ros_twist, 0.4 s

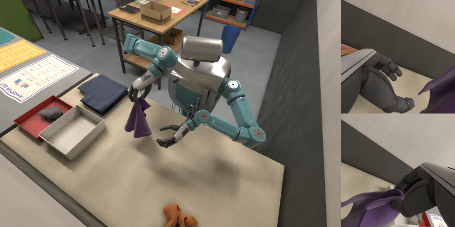R 578 -64 1152, 23 -9 -97, 89 -39 25, 3, tips 13 40 122, 21 56 124, 4 60 125. L 590 68 1001, 38 -84 -39, -91 -41 0, 51, tips 15 -14 124, 21 -80 125, 4 -80 125. Base. Camera 923 282 1684, -55 -29 -79, -54 84 7

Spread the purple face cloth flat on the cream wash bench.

right_twist: {linear: {x: -0.006, y: 0.005, z: 0.001}, angular: {x: -0.02, y: -0.01, z: -0.26}}
right_gripper: {position: 0.000}
right_thumb: {thumb_x: 0.000, thumb_y: 0.000, thumb_z: 0.000}
right_index: {index_x: 0.000, index_y: 0.000, index_z: 0.000}
right_middle: {middle_x: 0.000, middle_y: 0.000, middle_z: 0.000}
left_twist: {linear: {x: 0.006, y: -0.037, z: 0.023}, angular: {x: 0.00, y: 0.00, z: 0.31}}
left_gripper: {position: 0.046}
left_thumb: {thumb_x: 0.000, thumb_y: -0.002, thumb_z: 0.000}
left_index: {index_x: 0.000, index_y: 0.005, index_z: 0.000}
left_middle: {middle_x: 0.000, middle_y: 0.007, middle_z: 0.000}
cmd_vel: {linear: {x: 0.000, y: 0.000}, angular: {z: 0.000}}
